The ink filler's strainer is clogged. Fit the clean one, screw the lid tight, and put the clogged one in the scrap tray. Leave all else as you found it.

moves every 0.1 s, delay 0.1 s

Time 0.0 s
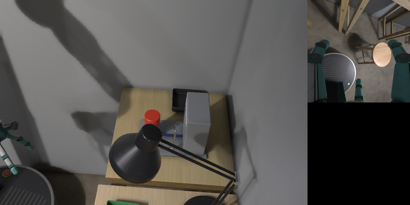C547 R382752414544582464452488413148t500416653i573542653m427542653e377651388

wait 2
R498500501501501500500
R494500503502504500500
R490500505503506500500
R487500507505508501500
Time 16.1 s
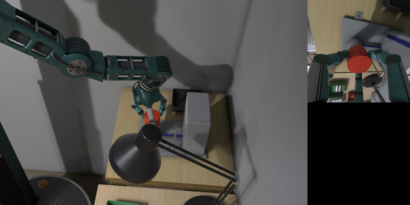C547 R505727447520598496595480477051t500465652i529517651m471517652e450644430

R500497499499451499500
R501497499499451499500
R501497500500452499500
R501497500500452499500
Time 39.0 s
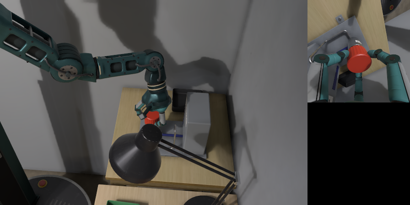C547 R505725447488598517445479581051t500465652i529516652m471517652e442652431

R500497502501452499500
R500497502501452500500i461476473
R499497501500454501500i461476473
R498501499500462501500i461476474
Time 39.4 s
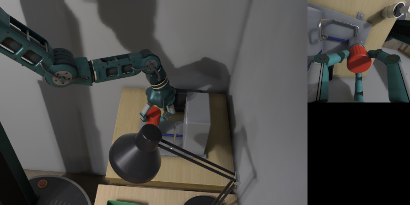C547 R505724447479598503403479515051t500466652i528516652m471517652e438655429

R499502499500472500500i461476474m538477475
R499501499500485500500i461476474m538477475
Ri461476474m538477475
Ri461476474m538477475
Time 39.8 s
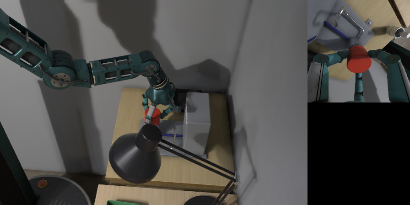C547 R505724447480598497403479489051t500466652i528516652m471517652e437656428

Ri461476474m538477475
R500500500i461476474m538477475
Ri461476474m538477475
R500496500i461476474m538477475
R500489500500500499500i461476474m538477475
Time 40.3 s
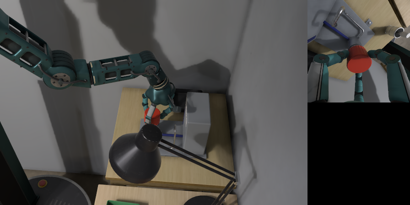C547 R505724447479598497403479489051t500466652i528516652m471517652e437656428

R497480503500501498500i461475474m538477475
R493471509500501498500i462475474m538477475
R486477519500502498500i462476474m538477475
R477495532500504499500i462476474m538477475
